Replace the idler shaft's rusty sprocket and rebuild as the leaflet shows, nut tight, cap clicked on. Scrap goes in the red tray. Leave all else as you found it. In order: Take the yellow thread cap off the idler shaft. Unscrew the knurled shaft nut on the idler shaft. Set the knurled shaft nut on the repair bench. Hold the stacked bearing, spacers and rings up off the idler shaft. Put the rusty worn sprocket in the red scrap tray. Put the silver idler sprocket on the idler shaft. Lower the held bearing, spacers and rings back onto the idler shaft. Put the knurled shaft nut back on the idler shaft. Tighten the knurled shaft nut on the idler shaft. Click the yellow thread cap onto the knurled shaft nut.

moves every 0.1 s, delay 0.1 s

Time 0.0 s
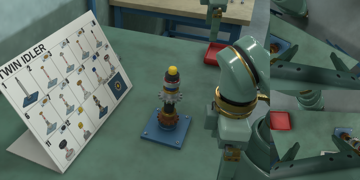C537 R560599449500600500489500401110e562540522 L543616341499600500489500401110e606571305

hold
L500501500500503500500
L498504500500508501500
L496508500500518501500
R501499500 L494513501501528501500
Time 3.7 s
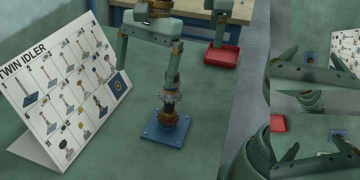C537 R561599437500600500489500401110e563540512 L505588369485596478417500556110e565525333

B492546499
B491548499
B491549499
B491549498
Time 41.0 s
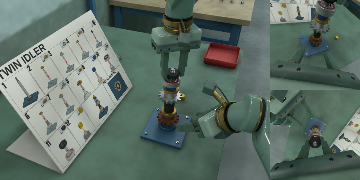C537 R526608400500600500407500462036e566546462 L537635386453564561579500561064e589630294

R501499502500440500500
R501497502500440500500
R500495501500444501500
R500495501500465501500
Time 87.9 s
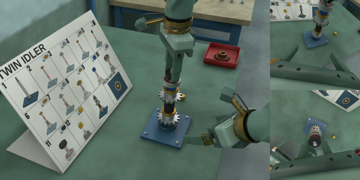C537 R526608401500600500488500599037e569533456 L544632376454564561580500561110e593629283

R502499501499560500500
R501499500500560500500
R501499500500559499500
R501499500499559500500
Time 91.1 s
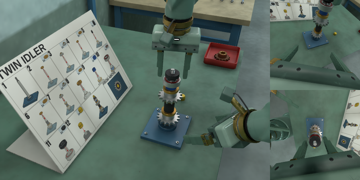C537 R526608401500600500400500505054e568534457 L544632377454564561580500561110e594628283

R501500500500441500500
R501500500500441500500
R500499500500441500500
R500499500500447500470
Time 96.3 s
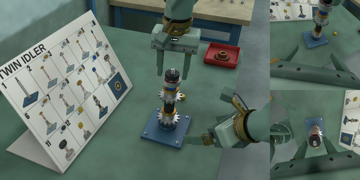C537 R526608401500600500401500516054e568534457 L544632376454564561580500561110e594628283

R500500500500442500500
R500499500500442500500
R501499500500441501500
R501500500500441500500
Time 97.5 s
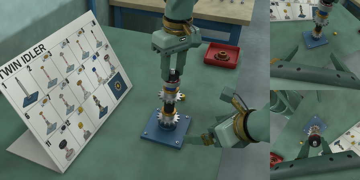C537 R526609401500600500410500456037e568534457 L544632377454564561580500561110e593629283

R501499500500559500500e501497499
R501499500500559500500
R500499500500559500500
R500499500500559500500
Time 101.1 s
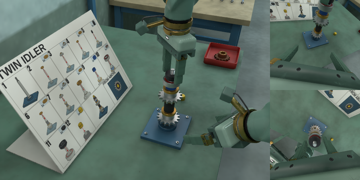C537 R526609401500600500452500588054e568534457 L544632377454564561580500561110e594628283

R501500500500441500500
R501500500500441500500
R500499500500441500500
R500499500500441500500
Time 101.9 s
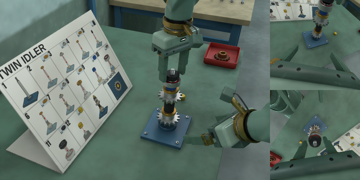C537 R526609401500600500425500434054e568535457 L544632377454564561580500561110e594628283

R501500500500441500500
R501500500500441500500
R500499500500446500500
R500499500500466500500
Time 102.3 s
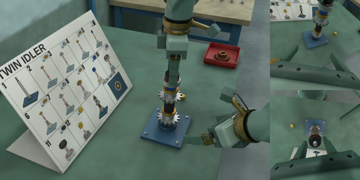C537 R526609401500600500504500400054e568535458 L544632377454564561580500561110e594628283

hold
hold
hold
R501500500500512500460e500498498
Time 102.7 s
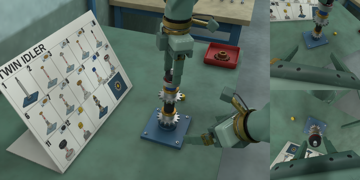C537 R526609401500600500524500403054e568535458 L544632377454564561580500561110e594628283

R501500500500525500460
R500499501500540500464
R500499500500553500500
R500499500500558500500
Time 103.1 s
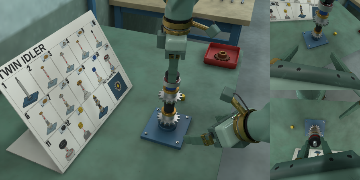C537 R526609401500600500478500403036e568535458 L544632376454564561580500561110e594628283

R500499500500559500500
R500499500500559500500e500498498
R500499500500559500500
R500499500500559500500
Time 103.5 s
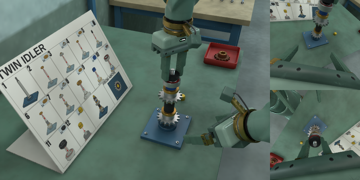C537 R526609401500600500410500457036e568535457 L544631377454564561580500561110e594628283

R500499500500559500500
R500499500500559500500e501496497
R500499500500559500500
R500499500500559500500
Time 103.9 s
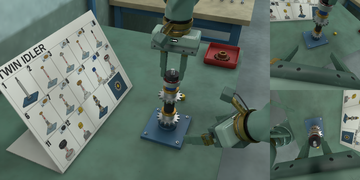C537 R526609401500600500410500543036e568534457 L544632377454564561580500561110e594628283

R500499500499559500500
R500499500499559500500
R500499500500559500500
R500499500500559500500
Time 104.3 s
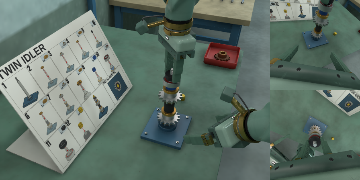C537 R526609401500600500478500597036e568534457 L544632377454564561580500561110e594628283

R500499500499558500500
R500499500499558500500e501496498
R500499500499559500500
R500499500500559500500
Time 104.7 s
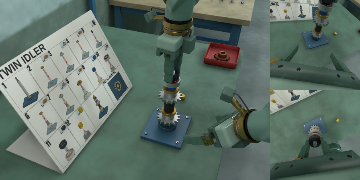C537 R526609401500600500562500579036e568533456 L544632377454564561580500561110e594628283

R500499500500559500500
R500499500499559500500
R500499500500560500500
R500499500500560500500
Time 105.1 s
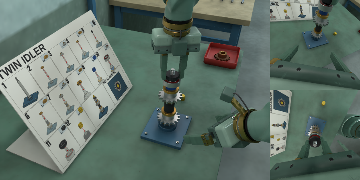C537 R526609401500600500600500502037e569532456 L544632377454564561580500561110e594628283

R500499500500557500500
R500499500500536500500
hold
R500500500500503500500
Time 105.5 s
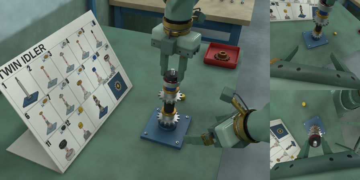C537 R526609401500600500581500442037e569531455 L544632376454564561580500561110e594628283

hold
R501500500500503500500
R501500500500510500500
R501500500500515500500
R501499500500512500500
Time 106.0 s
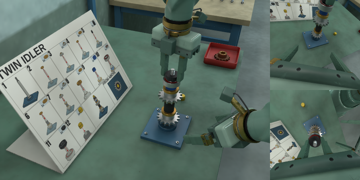C537 R526609401500600500578500437037e569531455 L544632377454564561580500561110e594628283

hold
hold
R500499500500500500519
hold
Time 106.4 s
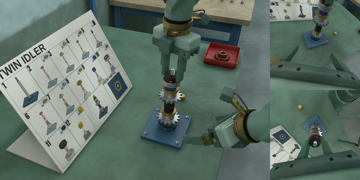C537 R526609401500600500571500430037e569531455 L544632377454564561580500561110e594628283

hold
R501500500
R501499500
R501493500
R500485500
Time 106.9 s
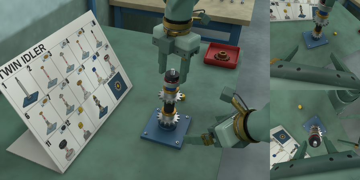C537 R526609401500600500571500430056e569531455 L544632377454564561580500561110e594628283

R501474501
R503466504500498500488
R506468512500493500500
R510477522500487500500
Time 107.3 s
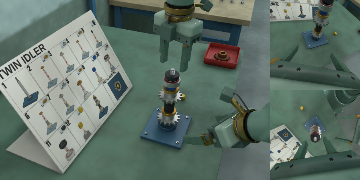C537 R526599402500600500572500430044e572526456 L544632376454564561580500561110e594628283

R514493530500477500500
R516509534500467499500
R515524532500460499500e509508529
R513534528500457500500
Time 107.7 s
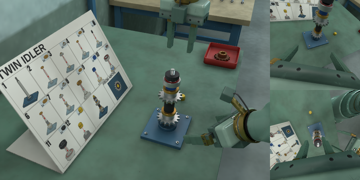C537 R531595414500600500591500458044e578523468 L544632377454564561580500561110e594628283

R511540524501456500500
R510543522501456500500
R509545520500457500500
R509546518500458500500
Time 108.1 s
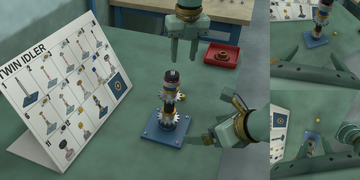C537 R536612425500600500597500523044e579531477 L544632376454564561580500561110e594628283

R509547517500458501500
R508547516500458501500e497530512 Le500500499
R507544514500462500500e498532512
R505538512500468500500e499530510
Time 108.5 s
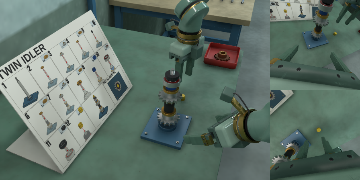C537 R540633432500600500563500577044e578543483 L544632376454564561580500561110e594628283

R504526508500478501500e499521505
R503516505500487501500e501514505
R501507502500494501500e501508503
R501502501500498500500e501503502
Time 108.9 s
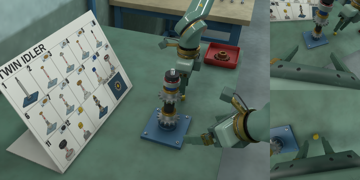C537 R542645436500600500532500595044e578552487 L544632377454564561580500561110e594628283

R500499500
hold
hold
R501503500
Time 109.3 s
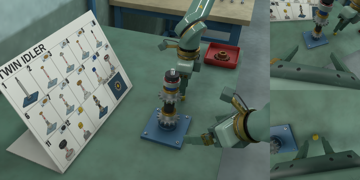C537 R542646436500600500530500595044e578553487 L544632377454564561580500561110e594628283

R501507500
R500513500
R500517500
R500514500
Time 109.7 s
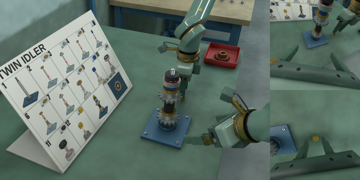C537 R542649436501600500530500595044e577555486 L544632377454564561580500561110e594628283

R501509500
hold
hold
R500500500
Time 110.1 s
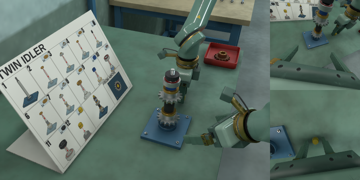C537 R542654436501600500530500595044e577558486 L544632377454564561580500561110e594628283

R500500500500500500460
R501500500500500500460
R501499500500500500468
hold
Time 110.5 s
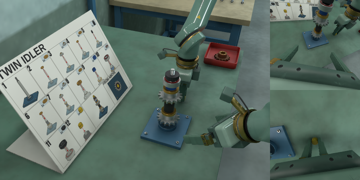C537 R542654436501600500530500595020e577558486 L544632377454564561580500561110e594628283

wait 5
R500500500
hold
R500500499
hold
hold
hold
